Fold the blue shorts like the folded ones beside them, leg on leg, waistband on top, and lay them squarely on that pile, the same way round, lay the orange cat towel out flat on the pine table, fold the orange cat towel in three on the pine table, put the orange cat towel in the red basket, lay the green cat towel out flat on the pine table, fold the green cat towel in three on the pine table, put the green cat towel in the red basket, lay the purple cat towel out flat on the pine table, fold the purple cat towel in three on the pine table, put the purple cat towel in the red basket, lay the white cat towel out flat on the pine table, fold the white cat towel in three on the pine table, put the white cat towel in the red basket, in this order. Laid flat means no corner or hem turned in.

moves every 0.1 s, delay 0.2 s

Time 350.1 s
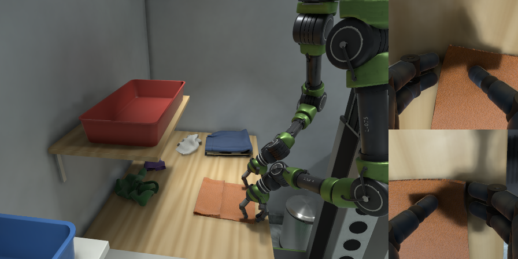C526 R571702504491600501597509479032t500475646i512524646m488524646e646610556 L561701456491600501401491510031t500525646i512477646m488476646e619612384

Rt500501500i500500501
Li500499501
Li500498501
Rm500501501 Lm500499501
Ri500501502
hold
R500503501m500501502
Rt500506500i500496501m500496501 Lt500495500i500504501m500504501
R500502501i500495500m500495500 L499502500i500504500m500504500
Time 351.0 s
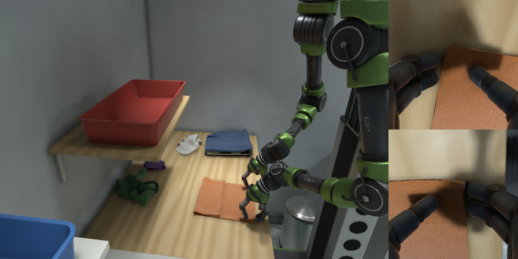C526 R571702504492600501597508479030t500475646i512523646m488523646e646610556 L561702456491600501401491510031t500525646i512477646m488477646e619612384

Ri500495500m500494500 Lt500495500i500505500m500505500
R499502501t500506500i500494500m500494500 L499502500t500494500i500506500m500505500
Rt500506500i500495500m500495500 Lt500495500i500505500m500505500
Rt500506500i500495500m500494500 Lt500494500i500505500m500505500
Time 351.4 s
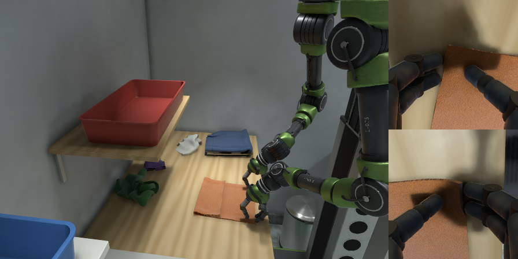C526 R571702504492600501597508479021t500480646i512519647m488519647e646610556 L561702456491600502401491510023t500520646i512481647m488480646e619612384

Rt500506500i500495500m500494500 Lt500494500i500505500m500505500
R500502500t500507499i500495500m500494499 Lt500494500i500505500m500505500
Rt500507499i500495500m500493499 L500502499t500494500i500505500m500505500
Rt500507499i500495500m500494499 Lt500494499i500505500m500505500
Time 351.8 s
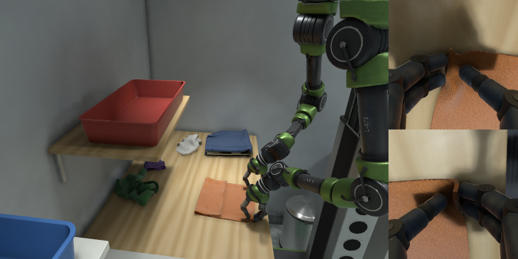C526 R571702504491600501597509479012t500485646i512513647m488516647e646610556 L561702456491600502401491510011t500514646i512486647m488485647e619612384

Rt500506500i500494500m500495500 Lt500493499i500505500m500505500
R501503501t500500499i500494499m500495500 Lt500494499i500505500m500505500
Rt500500499i500493499m500495500 Lt500499500i500506500m500505500
R501503501i500492499m500494499 Li500506499m500506499
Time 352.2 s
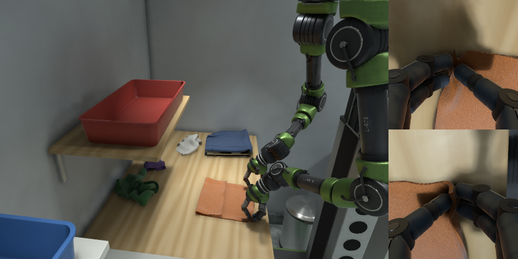C526 R570702504491600501597509479003t500490646i512510648m488510647e646610556 L561702456491600502401491510002t500509646i512491647m488490647e619612384

Rm500493499 L500503499i500507499m500507499
Rt500501500i500493499m500493499 Li500506499m500507499
Rm500493499 Lm500507499
Rt500508497i500493497m500494497 L499502499t500497499i500502499m500503499
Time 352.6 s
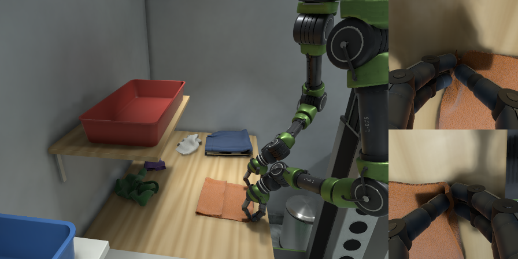C526 R571702504491600501597509479001t500488646i512505648m488506647e646610556 L561702456491600502401491510000t500510646i512496648m488493648e619612384

Rt500521490i500484492m500485492 Lt500485493i500511495m500511495
Rt500531481i500475485m500476486 Lt500473485i500520489m500520489
R500502500t500533479i500473484m500475485 Lt500466478i500526484m500527484
Lt500468479
R501502500i500477485
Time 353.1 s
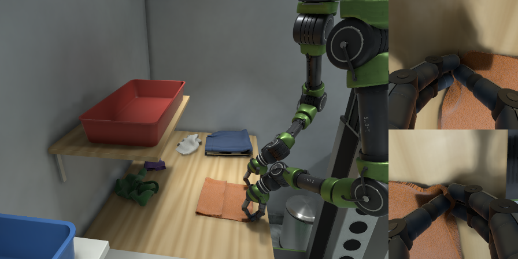C526 R571702504491600501597509479000t500490645i512502647m488503646e646610556 L561702456491600502401491510000t500508645i512499646m488494647e619612384

Rt500529481 Lt500477484
L500501500t500480486i500518489m500519488
R500503500
hold
hold
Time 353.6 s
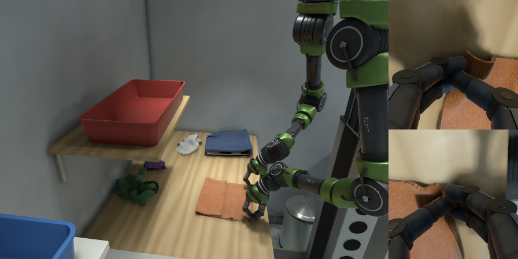C526 R571702504491600501597509479000t500492644i512500645m488502646e646610556 L561702456491600502401491510000t500498641i512505643m488501644e619612384

R501502500i500478486
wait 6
R500503500
hold
hold
R501502500
hold
hold
hold
hold
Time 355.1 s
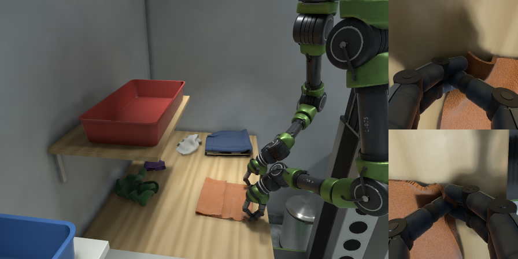C526 R571702504491600501597509479000t500492644i512500645m488502646e646610556 L561702456491600502401491510000t500498641i512506643m488501644e619612384

hold
hold
hold
hold
R501503500
hold
hold
hold
hold
hold
hold
hold
hold
R501502500500500499500
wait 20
L500499500500500499500
Lt500489492i500507494m500510493
L500498501500500499500t500510501i500487501m500491500
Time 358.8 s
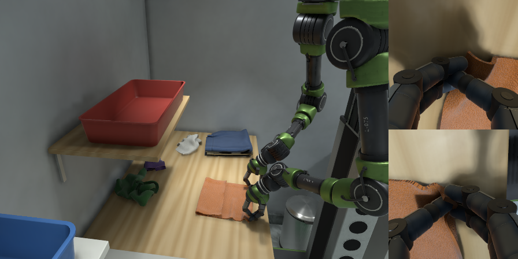C526 R571702504491600501597509479000t500492644i512499645m488502646e646610556 L561702456491600501401491510000t500498641i512506643m488501644e619612384

L500498501500500498500t500525505i500471504m500481502
L499497501t500526505m500476502
L499497500499500498500t500527506i500474505m500478503
L499497500499500498500i500486501
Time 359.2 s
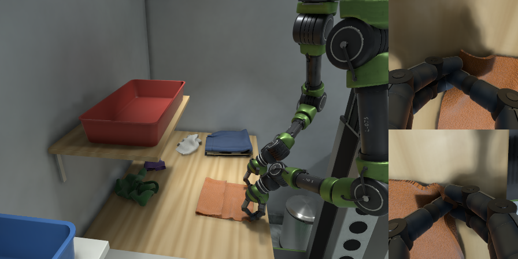C526 R571702504491600501597509479000t500492644i512499645m488502646e646610556 L561702456493600501401493510000t500507641i512494643m488491645e620613385

L500498501499500497500t500506501
L499497501i500497500
L499497501500500498500
L499497500500500498500
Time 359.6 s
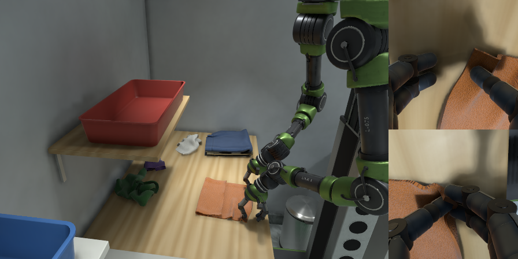C526 R571702504491600501597509479000t500492644i512499645m488502646e646610556 L560701457496600500401496510036t500527645i512474646m488475646e620613386

L500498500
hold
L500499500500500499500
hold
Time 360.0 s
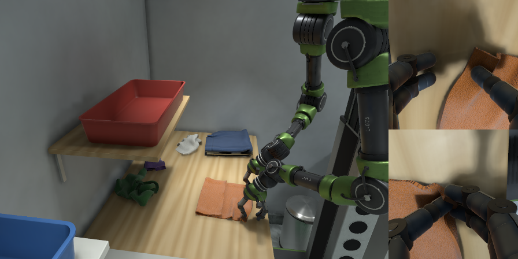C526 R571702504491600501597509479000t500492644i512499645m488502646e646610556 L560700457498600501401498510037t500528646i512474646m488474646e621613387

hold
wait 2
L500502500
L500504500
L500506500
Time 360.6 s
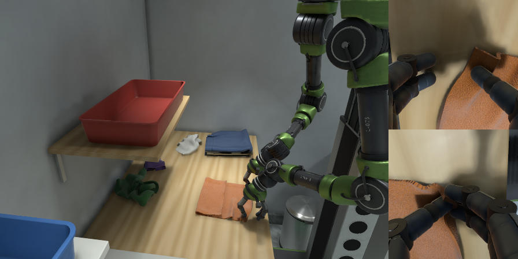C526 R571702504491600501597509479000t500492644i512499645m488502646e646610556 L560700457498600501401498510037t500528646i512474646m488474646e621613387

L500506500
L500505500
L501503500
L503501499
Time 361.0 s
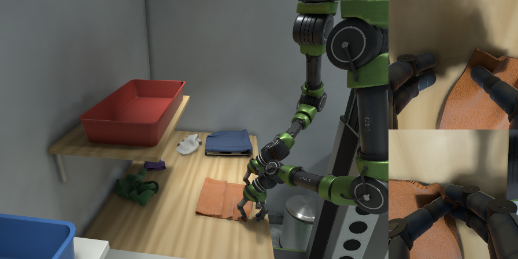C526 R571702504491600501597509479000t500492644i512499645m488502646e646610556 L560701457498600501401498510036t500527646i512474646m488474646e621613387

L506501498
L509501497
L512501497t500499500
L515501497
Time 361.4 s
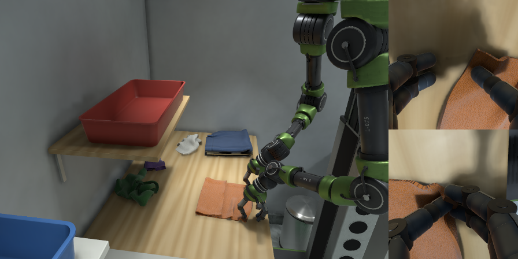C526 R571702504491600501597509479000t500492644i512499645m488502646e646610556 L561702457498600501401498510037t500528646i512474646m488474646e621613387

L516501496
L516501496
L515501496
L514501496t500498500
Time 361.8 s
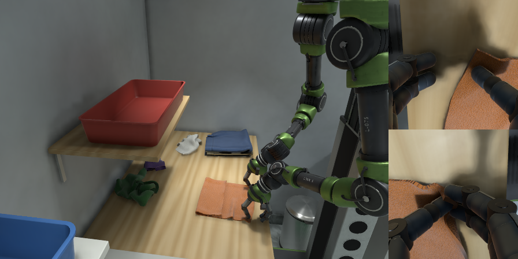C526 R571702504491600501597509479000t500492644i512499645m488502646e646610556 L566701456498600501401498510037t500528646i512474646m488474646e619612382

L512501497
hold
L504501498
hold
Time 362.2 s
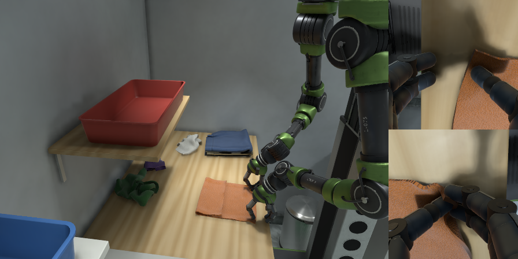C526 R571702504491600501597509479000t500492644i512499645m488502646e646610556 L570701455498600501401498510036t500527646i512474646m488474646e617611380

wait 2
L500499499t500497499i500502500m500502500
L500497499t500490497i500507498m500507498
L497496500t500496499i500503499m500503499
L493496501t500489497i500508498m500508498
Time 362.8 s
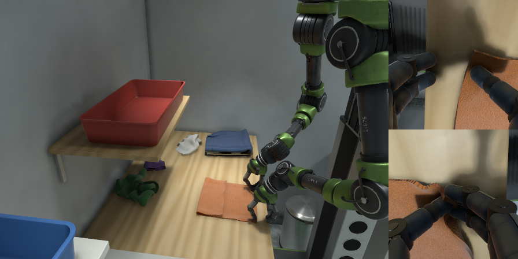C526 R571702504491600501597509479000t500492644i512499645m488502646e646610556 L570701455498600501401498510036t500527645i512474646m488474646e617611379

L489497502t500504502i500498501m500498501
L488499502t500505502
L489501502
L491503502499499499500
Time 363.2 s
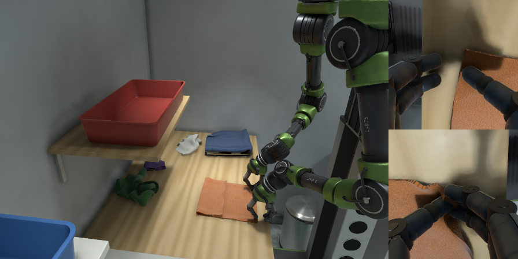C526 R571702504491600501597509479000t500492644i512499645m488502646e646610556 L568700455499600501401499510021t500518643i512480645m488481645e618611380

L494504501
L496504501
hold
hold
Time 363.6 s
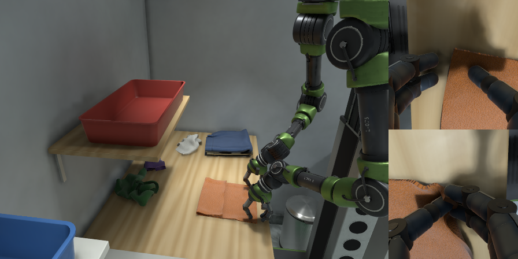C526 R571702504491600501597509479000t500492644i512499645m488502646e646610556 L565701456499600500400500509031t500525646i512476646m488477646e620612384

L500501500
Lt500502500
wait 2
L501502500
L501503500t500503501
L500503500
hold
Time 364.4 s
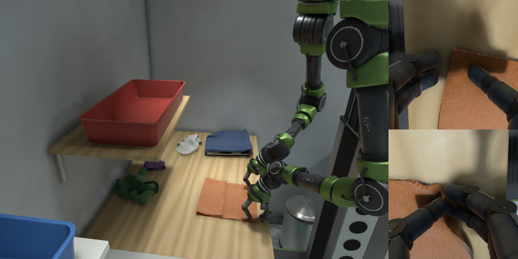C526 R571702504491600501597509479000t500492644i512499645m488502646e646610556 L565702456499600500400499509031t500524645i512476646m488477646e619612384

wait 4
Lt500497501i500504500m500504500
hold
Lt500496500i500504500m500504500
L501502499t500495500i500504500m500504500
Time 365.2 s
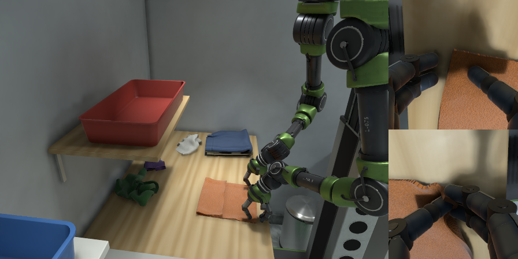C526 R571702504491600501597509479000t500492644i512499645m488502646e646610556 L564702456499600500400499509030t500524645i512477646m488477646e619612384

Li500504500m500504500
Lt500496500i500504500m500504500
Lt500496500i500504500m500504500
Lt500496500i500504500m500504500
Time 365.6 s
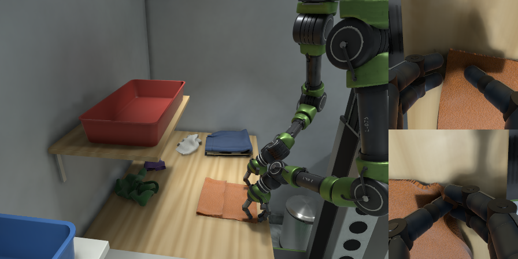C526 R571702504491600501597509479000t500492644i512499645m488502646e646610556 L564702456499600500400499509021t500520645i512482646m488482646e620612384

Lt500496500i500504500m500504500
Lt500496500i500504500m500504500
L501503500t500496500i500504500m500505500
Lt500496500i500505500m500505500
